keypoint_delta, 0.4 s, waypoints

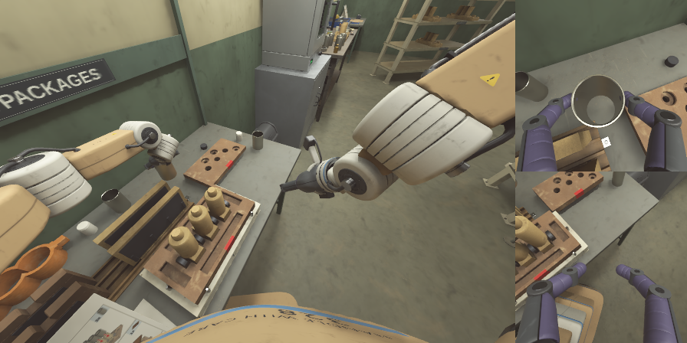R 105 359 287, -18 82 54, 94 -1 33, 40, tips 0 -28 146, 0 28 147. L -390 490 508, -50 71 50, 72 0 70, 58, tips 0 34 145, 0 -41 146. Base. Camera 688, 0 74 68, 100 0 0

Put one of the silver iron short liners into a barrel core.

R500500500495500499504500502i500500500 L569413419542499505541500556t500468488i500546484 B500500500
